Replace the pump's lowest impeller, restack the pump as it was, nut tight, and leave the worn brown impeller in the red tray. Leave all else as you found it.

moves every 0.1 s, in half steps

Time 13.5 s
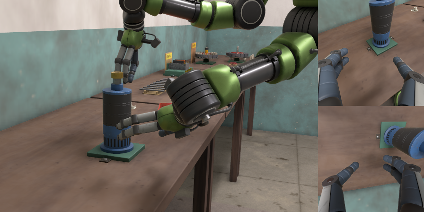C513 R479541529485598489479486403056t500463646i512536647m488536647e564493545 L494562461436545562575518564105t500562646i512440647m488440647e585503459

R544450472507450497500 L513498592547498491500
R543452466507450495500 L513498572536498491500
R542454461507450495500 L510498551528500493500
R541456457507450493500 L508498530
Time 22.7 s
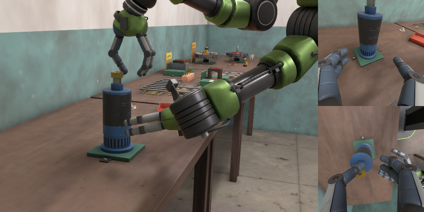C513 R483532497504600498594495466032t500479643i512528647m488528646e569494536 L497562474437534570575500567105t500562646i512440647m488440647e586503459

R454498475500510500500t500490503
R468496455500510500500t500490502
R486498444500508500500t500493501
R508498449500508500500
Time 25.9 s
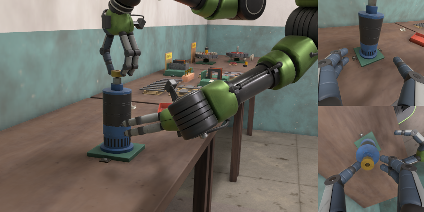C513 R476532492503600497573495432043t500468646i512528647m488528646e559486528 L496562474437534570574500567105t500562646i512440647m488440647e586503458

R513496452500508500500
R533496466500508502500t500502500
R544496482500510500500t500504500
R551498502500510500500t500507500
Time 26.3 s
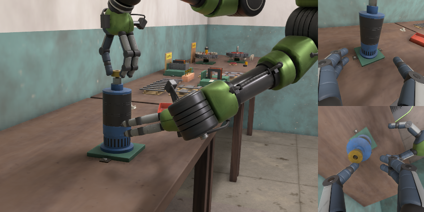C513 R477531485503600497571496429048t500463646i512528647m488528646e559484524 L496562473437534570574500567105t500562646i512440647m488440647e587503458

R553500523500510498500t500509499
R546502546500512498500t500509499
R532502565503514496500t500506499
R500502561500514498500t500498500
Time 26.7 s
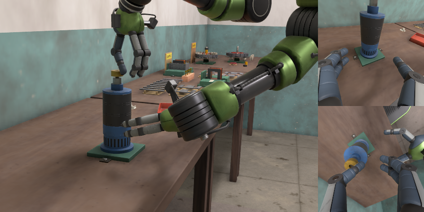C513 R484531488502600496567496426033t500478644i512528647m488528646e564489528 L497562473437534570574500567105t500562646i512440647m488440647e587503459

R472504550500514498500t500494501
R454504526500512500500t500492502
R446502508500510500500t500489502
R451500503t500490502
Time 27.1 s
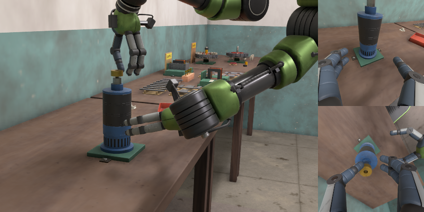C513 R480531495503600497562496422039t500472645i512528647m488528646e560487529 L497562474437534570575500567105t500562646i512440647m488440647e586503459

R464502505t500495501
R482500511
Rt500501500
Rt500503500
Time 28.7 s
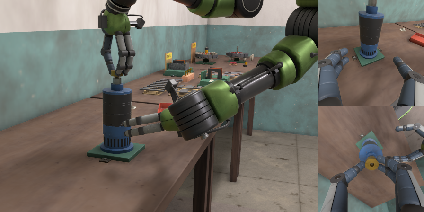C513 R475532495503600497566495425025t500479646i512521648m488522647e558485529 L496562474437534570574500567105t500562646i512440647m488440647e586503458

R502498500500424500500t500506498i500495498m500497499
R502498500500400500500t500514495i500489496m500491497
R502498500500388502500t500521492i500484494m500487495
R502496500500384502500t500522491i500483494m500485495
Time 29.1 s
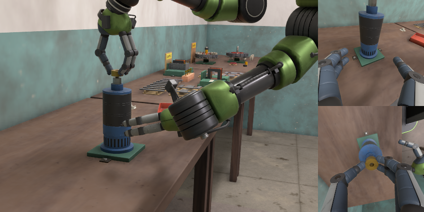C513 R475532495505600498592495462022t500480645i512519647m488520647e562489532 L496562474437534570574500567105t500562646i512440647m488440647e586503458

R502496500500388502500t500522490m500485494
R502494500500418502500i500483493
R502492502500452502500
Rt500521491
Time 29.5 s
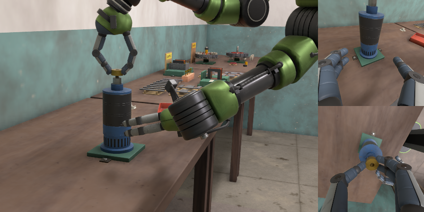C513 R474531495505600501599495510021t500481645i512520647m488520646e564492536 L496562474437534570574500567105t500562646i512440647m488440647e586503458

Rt500518493i500484494m500486495
R504496503t500514495i500487495m500489496
hold
hold
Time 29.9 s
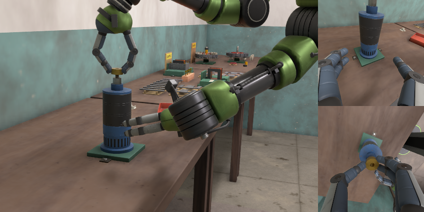C513 R474531495504600501599496513022t500481645i512520647m488520646e564492536 L496562474437534570574500567105t500562646i512440647m488440647e586503458

Ri500487496
hold
R504492501
R504484503
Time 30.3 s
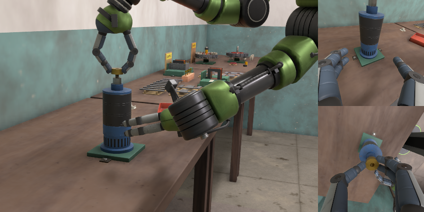C513 R474531495504600501599495513022t500481645i512520647m488520646e564492536 L496562474437534570574500567105t500562646i512440647m488440647e586503458

R505470505500502500500t500516494i500486495m500488496
R508462514500506500500t500514495
R513468537500514500500
R522482563500524500500
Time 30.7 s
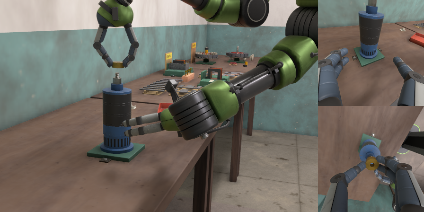C513 R475526496504600501599495511022t500481645i512520647m488520646e564492537 L496562474437534570574500567105t500562646i512440647m488440647e586503458

R531502592500536500500t500516494i500485495m500487496
R538516607498544500500t500519493i500483494m500485495
R539532612498548500500t500520491i500482493m500484494
R539546605500550500500
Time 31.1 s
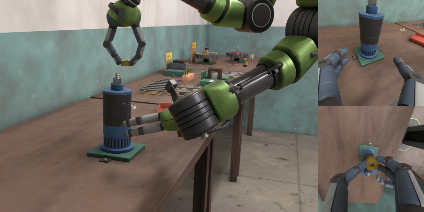C513 R480528511505600499599495490022t500481645i512520647m488520646e571496543 L496562474437534570574500567105t500562646i512440647m488440647e586503458

R533566592500552500500
R528584575500552500500t500520492
R523600560500552500500
R519612551500550500500
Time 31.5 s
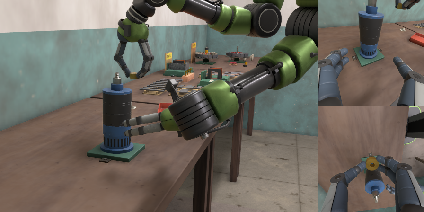C513 R484540524504600497593495462021t500482645i512520647m488520646e578499548 L497562474437534570574500567105t500562646i512440647m488440647e586503458

R517618546502550500500
R516620542500550500500
R517618540500548500500
R515616536500542500500
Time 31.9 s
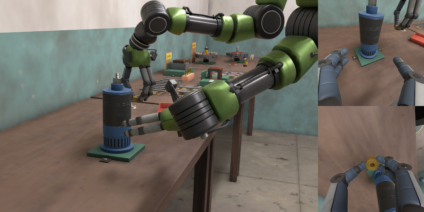C513 R486558531504600496579495439021t500482645i512520647m488520646e580500550 L496562474437534570574500567105t500562646i512440647m488440647e586503458

R513612527500532500500
R509606518500520500500
R506594509
R503578505
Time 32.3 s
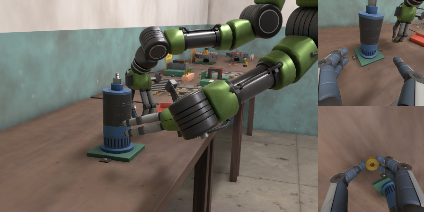C513 R488576534504600495570494428021t500482645i512520647m488520646e578500550 L496562474437534570574500567105t500562646i512440647m488440647e586503458

R502554502502502502500
R502534500t500515494i500486495m500487495
R502518500t500505499i500495499m500496499
R502508500500500500500t500499500i500501500m500501500
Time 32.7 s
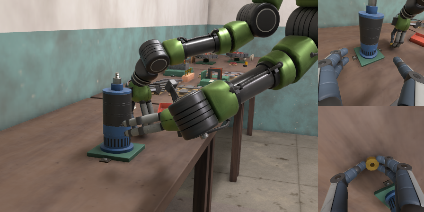C513 R488583534503600496569495428022t500481645i512520647m488520646e576499549 L496562474437534570574500567105t500562646i512440647m488440647e586503458

Rt500498500i500502500m500502500
R502500500t500497500i500503500m500503500
Rt500496500i500504500m500504500
Rt500492500i500507500m500507500
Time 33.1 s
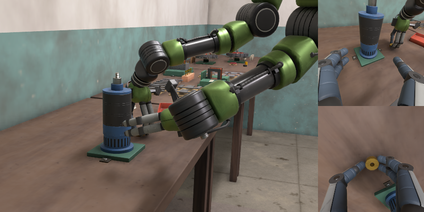C513 R488584534503600496569495428029t500478645i512523647m488524646e576499549 L496562474437534570574500567105t500562646i512440647m488440647e586503458

Ri500505500m500505500
Rm500503500
R502496500
R502486500
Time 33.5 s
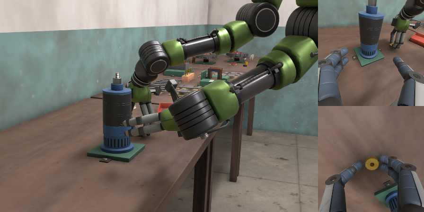C513 R488584534503600496569495428040t500471645i512528647m488528647e576499549 L496562474437534570574500567105t500562646i512440647m488440647e586503458

R502468500
R502438498
R501408496500498500500t500504500i500495499m500496500
R498386487500496500500m500495500
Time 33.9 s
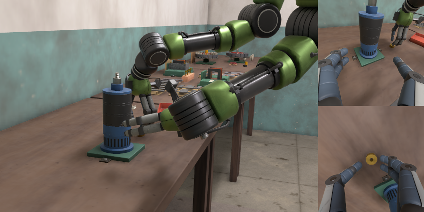C513 R488578534503600496569495428040t500471645i512528647m488528647e578500550 L496562474437534570574500567105t500562646i512440647m488440647e586503458

R496372479500492500500t500502500i500499500m500499500
R491366472498490500500t500503499i500497499m500497499
R488364467498488498500t500502500i500499500m500499500
R487364463498486498500t500504499i500496499m500496499
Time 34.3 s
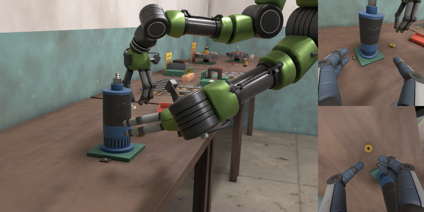C513 R486556530503600496572495431032t500475645i512524646m488524646e579500549 L497562474437534570574500567105t500562646i512440647m488440647e586503458

R487364461500486498500t500508498i500494499m500493499
R486370457500486498500t500499500i500501500m500501500
R485380450500486498500t500498501i500502501m500501501
R480400435498486498500i500503501m500503501
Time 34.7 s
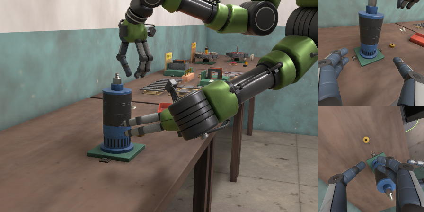C513 R484536524504600496577494437028t500477644i512522646m488522646e573497546 L496562474437534570574500567105t500562646i512440647m488440647e586503458

R475420418498486498500t500498501
R469444398498486498500
R465464385500484500500
R465484387500486500500
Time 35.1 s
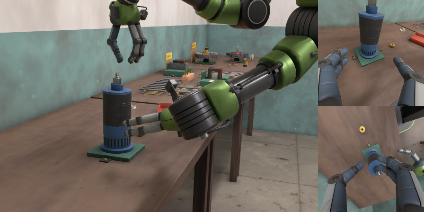C513 R480526512506600496581493442030t500476645i512523646m488523647e565492538 L496562474437534570574500567105t500562646i512440647m488440647e586503458

R470500401500488500500
R479524431498492500500
R488542457
R495554483
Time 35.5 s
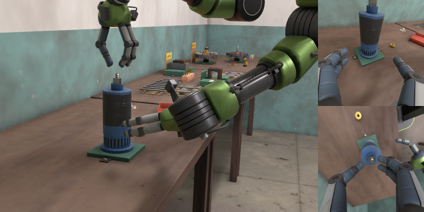C513 R474528496507600497585493448030t500476645i512523646m488523647e559487531 L496562473437534570574500567105t500562646i512440647m488440647e586503458

R501556494t500504500i500496500m500496500
R502544498t500505500i500495500m500495500
R502532500
R502518500t500505500i500495500m500495500
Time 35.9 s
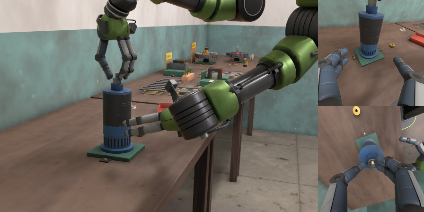C513 R474535495507600496585492448022t500480645i512519646m488519647e560488531 L496562474437534570574500567105t500562646i512440647m488440647e586503458

Rt500505500i500495500m500495500
Ri500495500m500495500
R504500503t500505500i500495500m500495500
R504500503t500505500i500501500m500499500
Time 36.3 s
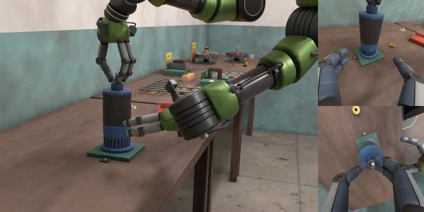C513 R474536495506600496585492448014t500484645i512515647m488515647e560488532 L496562474437534570574500567105t500562646i512440647m488440647e586503458

Rt500502499i500498499m500498499
Rt500506497i500494498m500494498
Rt500510495i500489496m500490496
R502498500t500511495i500489496m500489496
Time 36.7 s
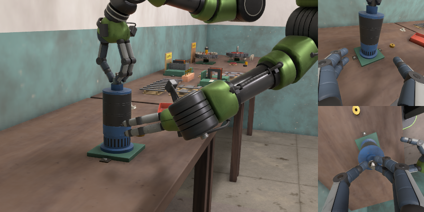C513 R474537495506600496585492448012t500486645i512515647m488515647e560488532 L496562474437534570574500567105t500562646i512440647m488440647e586503458

R502492500t500511495
R502482500
R502466502
R504450503t500510496
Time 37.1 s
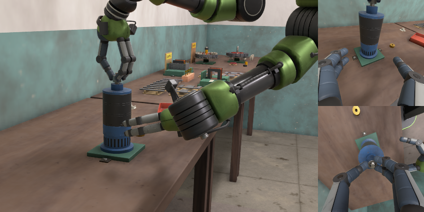C513 R474535495506600496585492448010t500487644i512514646m488514646e560488531 L496562474437534570574500567105t500562646i512440647m488440647e586503458

R503440507
R502440513500498500500
R499456536500496500500
R497476567500492500500
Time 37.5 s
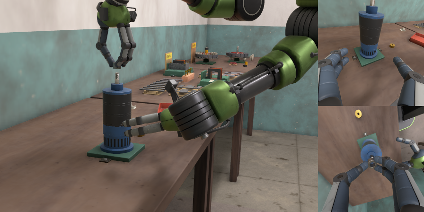C513 R474527496506600496585493448010t500487644i512514646m488514646e559487532 L496562474437534570574500567105t500562646i512440647m488440647e586503458

R495500601500488500500
R493520621500486500500
R492542623500484500500
R493562611500484500500
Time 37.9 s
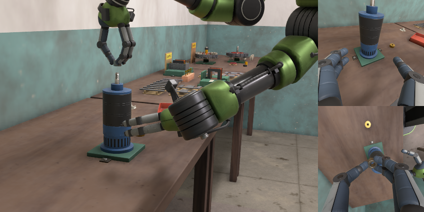C513 R473527511507600496588492453010t500487644i512514646m488514646e562491540 L496562474437534570574500567105t500562646i512440647m488440647e586503458

R496588585502482500500
R496610560502482500500
R498628542500482502500
R500638531500482502500
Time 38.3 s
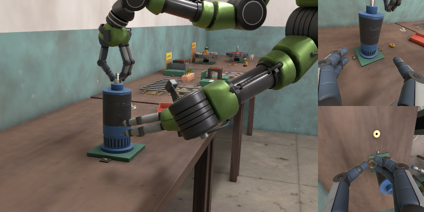C513 R471541524507600498592492462010t500487644i512514646m488514646e566494546 L496562474437534570574500567105t500562646i512440647m488440647e586503458

R501642525500482502500
R502640521500484502500
R503634515500488500500
R502622511
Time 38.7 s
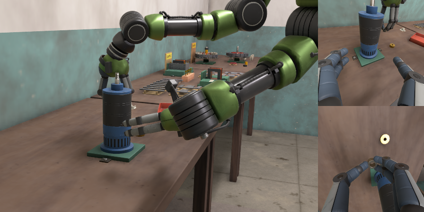C513 R471563528507600498595492471010t500487644i512514646m488514646e566495547 L496562474437534570574500567105t500562646i512440647m488440647e586503458

R503602505500496502500
R504584503
R504560501
R502536500t500507497i500492497m500492497
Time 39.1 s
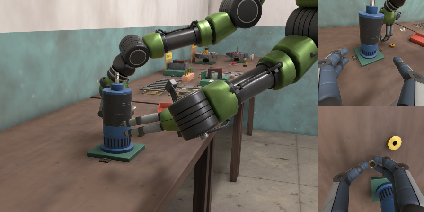C513 R471581528507600498596492473010t500487644i512514646m488514646e562492546 L496562474437534570574500567105t500562646i512440647m488440647e586503458

R502518500t500503499i500497499m500497499
R502508500t500499500i500501500m500501500
Rt500498500i500502500m500502500
R502500502t500497500i500504500m500504500
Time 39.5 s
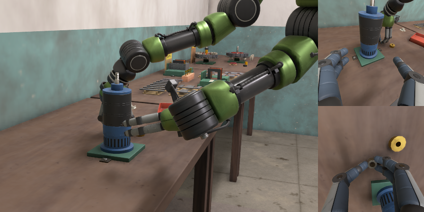C513 R471583528507600498596493473014t500485645i512516646m488515647e561492546 L496562474437534570574500567105t500562646i512440647m488440647e586503458

Rt500496500i500504500m500504500
Rt500493500i500508500m500508500
Ri500506500m500506500
Rt500495501i500504500
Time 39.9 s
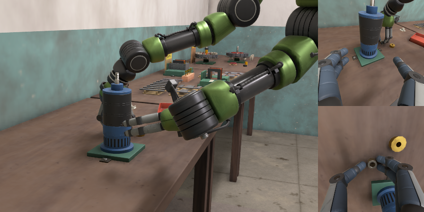C513 R471583529507600498596493473026t500479645i512522646m488522646e561492546 L496562474437534570574500567105t500562646i512440647m488440647e586503458

R502496500
R502484500
R502466500t500499500
R502432498
